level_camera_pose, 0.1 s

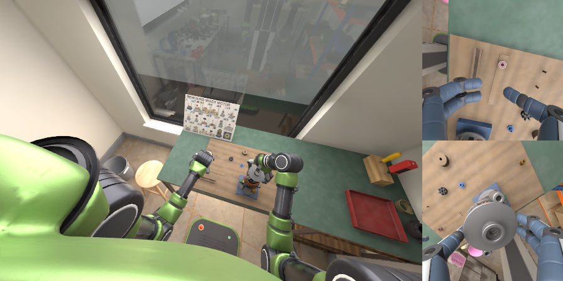R 239 698 275, 2 100 -1, 68 -2 -73, 76, tips 0 -46 145, 12 47 147, -12 47 147. L -23 839 377, 0 100 -3, 17 3 99, 32, tips 0 25 130, 12 -24 130, -12 -24 131. Base. Camera 947, 0 82 57, 100 0 0
R560675319502600499568498427076t500500500i500500500m500500500 L494710344500600497517503599032t500500500i500500500m500500500 B500500500

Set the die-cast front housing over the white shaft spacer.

R560675319503600496568495427060t500518499i500482499m500480498
